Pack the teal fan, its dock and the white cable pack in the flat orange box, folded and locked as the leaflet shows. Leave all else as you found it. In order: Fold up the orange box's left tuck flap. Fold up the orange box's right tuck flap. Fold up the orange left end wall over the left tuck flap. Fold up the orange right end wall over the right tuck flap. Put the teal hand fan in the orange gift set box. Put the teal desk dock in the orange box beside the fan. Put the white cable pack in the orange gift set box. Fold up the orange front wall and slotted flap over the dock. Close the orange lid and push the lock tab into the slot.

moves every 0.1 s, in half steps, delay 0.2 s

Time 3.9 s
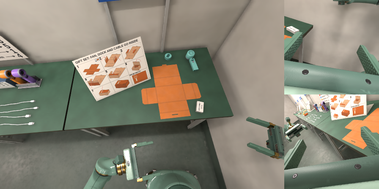C564 R596639273410509544544526586110e642612180 L502652249598508519519497402110e435604183

hold
L501500502
L503498510501496502500
L504494525504492502500
L506492541504488502500e504502512
L509488558507482502500e506502521
L511484577507476502500e509504521
L511478590508472504500e513506523
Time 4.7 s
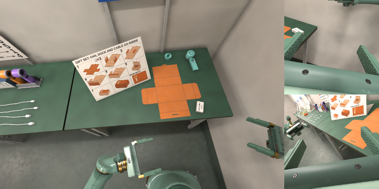C564 R596639273410509544544526586110e642612180 L503651254597508524524499403110e436604184

L509470604508468504500e513504528
L506464614505462504500e514504532
L502460622502458503500e517504535
L497454625500454500500e519502538
L490448626497452500500e521500541
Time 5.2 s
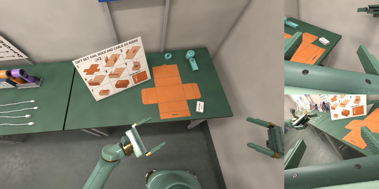C564 R596639273411509544544526586110e642612180 L505644280587508549549506413110e439605192

L488446622493452498500e524498545
L483444616490450497500e524496547
L483446606486452495500
L483448593482454496500
L483448581479456496500e526486551
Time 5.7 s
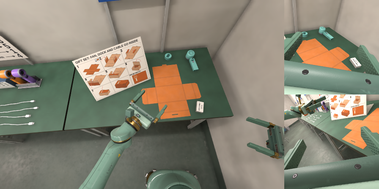C564 R596639273411509544544526586110e642612180 L503631313559510580581503441110e445605204

L487452565476458495500
L493458550474464495500
L499462538472468496500
L501462527472472499500
L507464515474476502500
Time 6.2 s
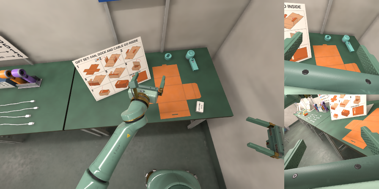C564 R596639273411509544544526586110e642612180 L499619333526525593597490476110e451601218

L509466506475480504500e523476540
L509468498475484504500e517472539
L508470494476488505500e517474535
L510472490480490507500e517476529
L510472490483492508500e517478525
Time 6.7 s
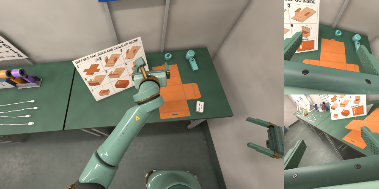C564 R596639273410509544544526586110e642612180 L500609337506547588599488499110e457595229

L508474491486494505500e516482521
L506480491489496506500e512486516
L504486492491498504500e507488512
L502490493
L500496497498500501500
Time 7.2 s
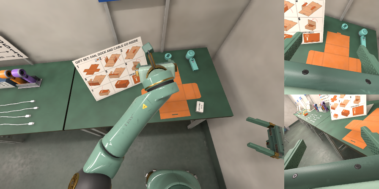C564 R596639273410509544544526586110e642612180 L502603334497560580600494508110e461589235

hold
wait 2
R500498500
R499494508503502500500
R495486524507506502500e497500510
R493478540510512503500e497500515
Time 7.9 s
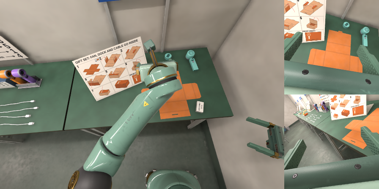C564 R596639273410509544544526586110e642612180 L503602334496561579600496508110e462589236

R491468554512518503500e493500520
R492458569515522506500e489500528
R492448582516526508500e487500535
R495442592516532508500e486500541
R498436600514536509500e484498545
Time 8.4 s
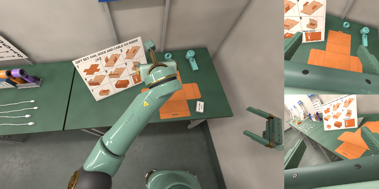C564 R595632285416501555554519582110e641612185 L503602334496561579600496508110e462588236

R500432606511540512500e482494549
R502432609506542511500e481490555
R503436606500544510500e478488557
R503444600494542509500e476484558
R500452593486540508500e478480560
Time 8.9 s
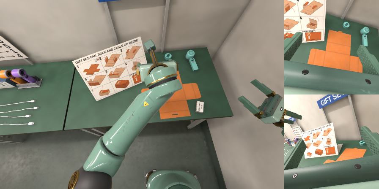C564 R594615312439487578576517562110e636611198 L503602334496561579600496508110e462588236

R494462585479538506500
R486472574474534502500e477472563
R479480561469528499500e476468561
R469492549464522495500
R463496533463516491500
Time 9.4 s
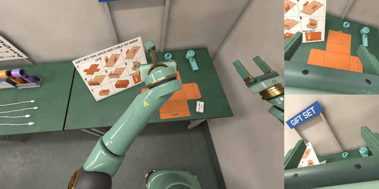C564 R593603337471495595591528529110e630605215 L503602334496561579600496508110e462588236

R459500519463510488500e482460552
R459502509461506485500e480460546
R459502499462502483500e480460543
R460500490465498481500e483460538
R466500485470496480500e484464532
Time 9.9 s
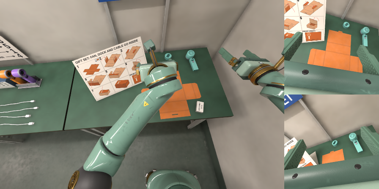C564 R583602345485529594596525508110e623595229 L503602334496561579600496508110e462589236

R471498482473494481500e486468528
R478496481477494483500e487472522
R482496483482496486500e491476517
R488496487487496490500
R493498490491496492500
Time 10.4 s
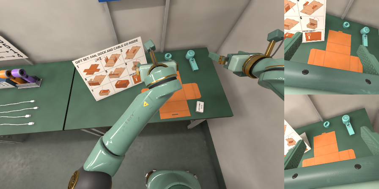C564 R574602341489555583599510506110e619586237 L503602334496561579600496508110e462589236

R496498495
hold
hold
hold
L500500497
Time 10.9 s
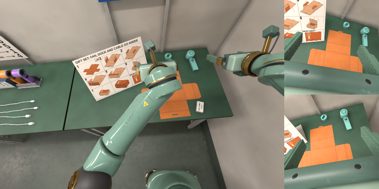C564 R572602339491561579600504508110e618583239 L503602334496561579600496508110e462589236

R500508500e504502502 L502506499e498504501
R502518499e505510504 L500516500e495512504
R502526499e506522505 L500526500e494520505
R500530500e506530505 L500532500e494530505
R500538500e506536505 L499538498e494536505
R499548498e505540504 L499546498e495540504
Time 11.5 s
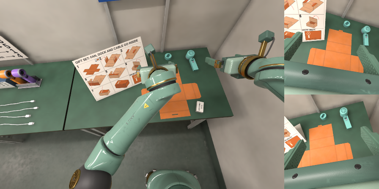C564 R572606339491561578600504508110e619586239 L503606334496561579600496508110e461591237

R500552497498500501500e505542504 L500552500e495540504
R502546499e505542504 L502546499e495540504
R500542500500500500500e504542505 L502542499e496542505
R499542498e504542505 L499540498e496542505
R499542498e504542505 L497542500e496542505
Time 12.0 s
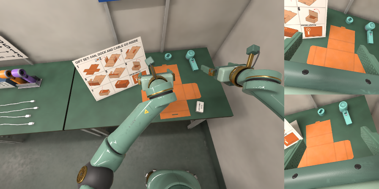C564 R572619339491562578600505508110e621597240 L503619334496561579600496508110e459602237

R500538500e505540506 L499540498e496540505
R500540500e505542506 L502540499e496540505
R502540499e505542506 L500538500e498542507
R502542499e506544505 L500540500e498542507
R500540500e505542506 L502540499e498542507
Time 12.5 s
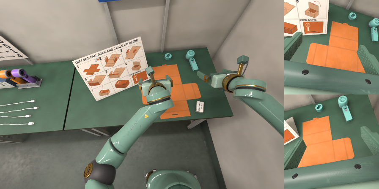C564 R572631339491562578600505508110e622608241 L503631334496561579600496508110e458613238

R499542498e505544506 L502544499e496544505
R499540498e505544506 L499542498e496544505
R500542500e505544506 L499542498498500501500e496544505
R500540500e505544506 L500540500e496542508
R502542499e505544506 L500542500e495542506
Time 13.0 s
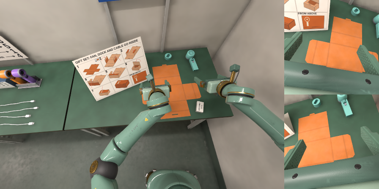C564 R572642340491562578600505508110e624620243 L503642334496562579600496508110e457625240

R502540499e506542508 L499538498e495542506
R499538498e506542508 L499538498e495542506
R499538498e506544508 L500540500e495544506
R500540500e506544508 L500540500e496544508
R500542500e506544508 L500540500e495544506
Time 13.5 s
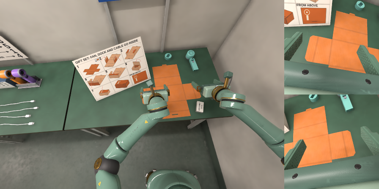C564 R572653339491562578600505508110e625632244 L503653334496562578600496508110e456636241

R500540497e506544508 L500538500e493542508
R500538497e506544508 L500538497e493542508
R502536499e506542511 L500536497e493542508
R500538500e507542510 L500538500e493544508
R499536498e507542512 L500536500e494542509
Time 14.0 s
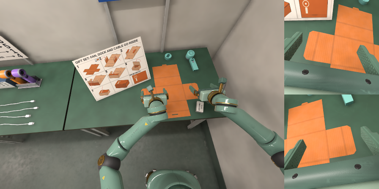C564 R572664339491562578600505508110e627644246 L503664334496562578600496508110e454648243

R499530498e507540512 L499530498e493542510
R500522500e508534514 L499520498502500499500e494536512
R502514499e507520510 L500512500e494522509
Le496506505
R500498497 L500500497
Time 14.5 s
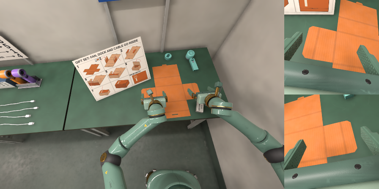C564 R572673339491562578600505508110e630655250 L503672334496562579600496508110e452659246

hold
hold
hold
R505540516 L487540512
R509578531500500500495 L475580527500498500495
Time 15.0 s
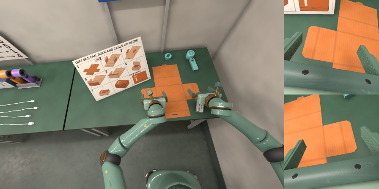C564 R572673339491561578600505508110e630655250 L503673334496562579600496508110e452660246

R509594536 L470596533
R511586532500500500495 L473590528
R509568518 L481572515
R505552506 L491556504
R501538502 L497542500
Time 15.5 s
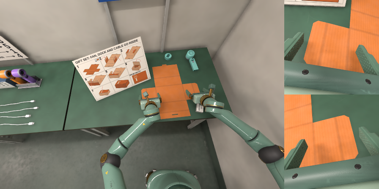C564 R574692347491562578600504508104e627658249 L496692341496562579599496509105e451662244

R500528500 L500530500
hold
R499506498
R500506500
L500510497
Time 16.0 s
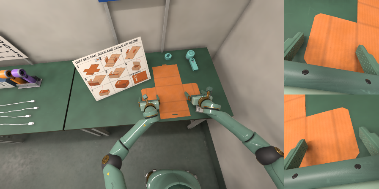C564 R574699348491561578600504508104e625660249 L496699341495561579600497509105e452664242

hold
R500508500
R500510500
L500510500
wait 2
R490506497 L509506498498498497500
R482502496497502502500 L516504498
R482500496 L519502498
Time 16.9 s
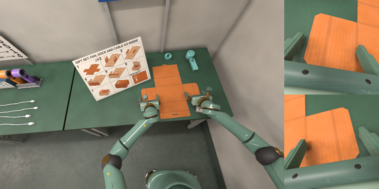C564 R574699348492561579600503508104e624661248 L496699341495561579600497509105e452664243

L514500499
R497500500500500503500 L510496500
L506492498
L493490498500500497497
L482496496
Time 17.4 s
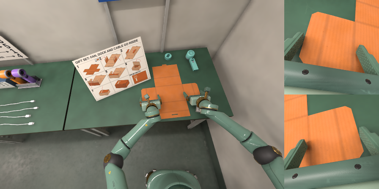C564 R572699347493562578600503507105e623661249 L498699341494561579599497510106e454665243

L485506497
L496510498
L511508502
R500502500 L520504503
L521502501
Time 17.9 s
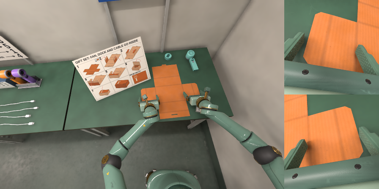C564 R572699347492562578600504507104e623661249 L495699340494561579599496510104e452665242

L516500501
L513496500
L510490500
L509484498
L510480500
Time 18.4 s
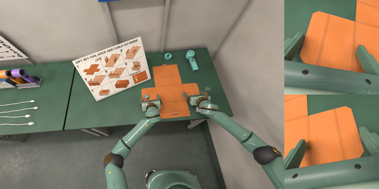C564 R572699347493562578600503507105e623661249 L498699341493561579599497511105e454665243

L513480500
L518480501
L526480501
L528482501
L531490501
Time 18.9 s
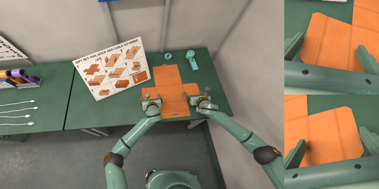C564 R572699347493562578600503507105e623661249 L499695341493561579599497511105e454664244

L531496501
L532502503
L532506503
L531512501
L531518501
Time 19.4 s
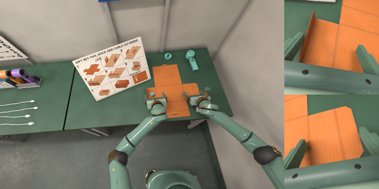C564 R572699347492562578600503507104e623661249 L507693342494561579599496510104e460664247

L526520501
L517512499499502498476
L488492497
L459468496500500497460
L436460496502500499473
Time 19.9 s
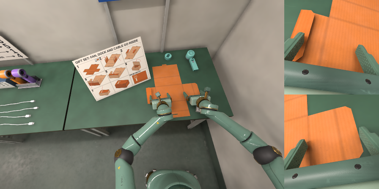C564 R572699347492562578600503507104e623661249 L514697342495562579599496510102e466666248

L429464496
L436480496
L452502496
L476530498
L497550500
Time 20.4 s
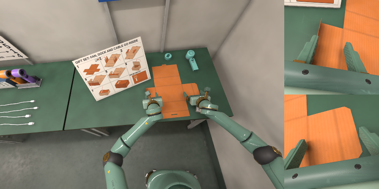C564 R572699347492562578600503507104e623661249 L499689341496561579599495509052e453662245

L513548500
L518534501
L520518500
L517506499
L513502500
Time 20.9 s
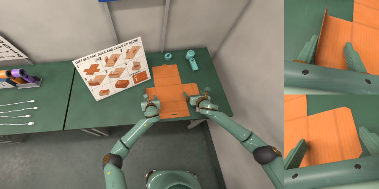C564 R572699347492562578600503507104e623661249 L498699341496561579599495509052e453665243

hold
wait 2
L504502499
R494504499 L503502500
R493502500
R492500499 L504502502
